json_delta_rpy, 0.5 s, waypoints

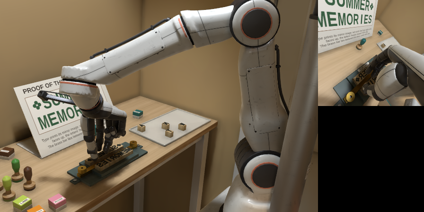R 490 174 66, -1 0 -100, 43 -90 0, 31, tips 21 40 177, 33 92 178, 9 93 178, -14 57 94, -30 56 84. Base. Camera -209 731 571, 60 -71 -37, -75 -66 5

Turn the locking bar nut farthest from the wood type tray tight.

{"arm": {"position": {"x": -4.3, "y": 55.4, "z": -0.6}, "rotation": {"roll": 0.2, "pitch": -0.9, "yaw": 43.8}, "thumb": {"thumb_x": 0.1, "thumb_y": -0.3, "thumb_z": 0.1}, "index": {"index_x": 0.0, "index_y": 0.2, "index_z": 0.0}, "middle": {"middle_x": 0.0, "middle_y": 0.2, "middle_z": 0.5}, "ring": {"ring_x": 0.0, "ring_y": 0.0, "ring_z": 0.1}, "little": {"little_x": 0.3, "little_y": 0.0, "little_z": 0.1}}}
